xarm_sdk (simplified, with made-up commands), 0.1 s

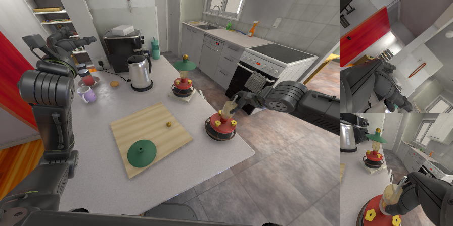R 524 -258 1123, 11 32 -94, 98 -16 6, 32, tips 13 9 105, 13 70 106, 5 38 52, -8 36 47, -18 35 43. L 517 286 1396, 91 -37 17, -36 -93 -12, 81, tips 13 10 103, 18 -89 104, 3 -89 105, -11 -90 102, -24 -88 86. Base. Camera 140 -3 1485, 67 4 -74, 6 -100 -1
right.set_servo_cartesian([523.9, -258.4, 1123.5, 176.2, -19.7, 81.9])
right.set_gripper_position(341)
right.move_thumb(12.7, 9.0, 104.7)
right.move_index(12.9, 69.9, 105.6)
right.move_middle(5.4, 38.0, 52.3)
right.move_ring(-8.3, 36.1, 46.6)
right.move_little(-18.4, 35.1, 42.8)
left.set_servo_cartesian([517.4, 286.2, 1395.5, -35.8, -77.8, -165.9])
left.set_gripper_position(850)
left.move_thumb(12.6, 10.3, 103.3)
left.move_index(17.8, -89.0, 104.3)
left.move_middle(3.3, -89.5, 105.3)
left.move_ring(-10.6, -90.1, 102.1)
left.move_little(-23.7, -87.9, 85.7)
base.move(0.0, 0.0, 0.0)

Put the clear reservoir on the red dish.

right.set_servo_cartesian([524.2, -258.4, 1123.3, 176.1, -19.7, 81.9])
right.set_gripper_position(354)
right.move_thumb(12.7, 7.5, 104.7)
right.move_index(13.5, 71.5, 105.5)
right.move_middle(5.4, 38.0, 52.2)
right.move_ring(-8.4, 35.3, 47.0)
right.move_little(-18.1, 35.2, 42.9)
left.set_servo_cartesian([517.5, 286.0, 1395.5, -35.9, -77.9, -165.8])
